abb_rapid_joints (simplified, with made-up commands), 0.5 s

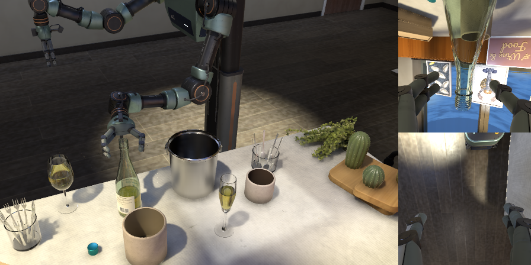R joints 57 0 58 0 -116 -90, 657 -238 1044, 0 0 -100, 0 100 0, 126, tips 0 -75 146, 12 74 147, -12 74 147. L joints 18 9 81 -69 -76 -11, 570 528 1009, 24 96 -15, -97 24 -1, 85, tips 0 51 145, 12 -50 146, -12 -51 146. Torso joints 770. Camera 838 1494 1717, -40 -73 -55, -88 47 3
T_ROB_R: MoveAbsJ [57.3,0.0,58.4,0.0,-115.6,-90.0], v10, fine, tool0;
T_ROB_R: g_MoveTo 126.1;
T_ROB_R: Set_thumb [0.0,-74.9,145.6];
T_ROB_R: Set_index [11.5,73.6,146.7];
T_ROB_R: Set_middle [-11.5,73.6,146.7];
T_ROB_L: MoveAbsJ [17.5,9.5,81.3,-69.4,-76.2,-11.0], v10, fine, tool0;
T_ROB_L: g_MoveTo 84.7;
T_ROB_L: Set_thumb [0.0,51.4,145.3];
T_ROB_L: Set_index [11.5,-50.4,146.4];
T_ROB_L: Set_middle [-11.5,-50.6,146.4];
Set_torso [770.0];

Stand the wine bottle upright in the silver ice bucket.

T_ROB_R: MoveAbsJ [57.2,0.0,58.4,0.0,-115.6,-90.0], v10, fine, tool0;
T_ROB_L: MoveAbsJ [17.7,9.4,82.3,-70.3,-76.6,-12.1], v30, fine, tool0;
T_ROB_L: g_MoveTo 84.9;
T_ROB_L: Set_thumb [0.0,52.1,145.5];
T_ROB_L: Set_index [11.5,-51.3,146.6];
T_ROB_L: Set_middle [-11.5,-50.7,146.6];
